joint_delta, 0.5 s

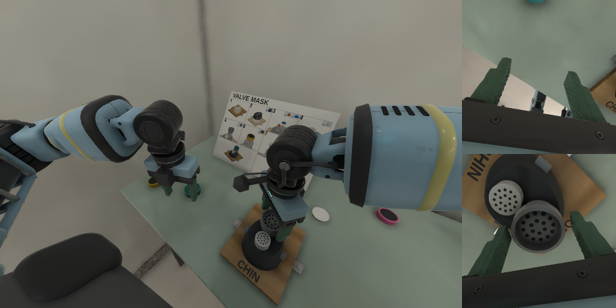R joints 145 4 -110 96 -68 71 133, 447 42 91, 0 0 -100, 75 66 0, 73. L joints 122 66 -78 130 97 -99 78, 395 284 112, 0 1 -100, 23 -97 -1, 66. Torso joints 333. Base. Camera 215 40 448, 71 37 -60, 46 -89 0

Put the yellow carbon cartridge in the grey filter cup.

R520540516493520537457500 L472562500462471512397500 B500500500
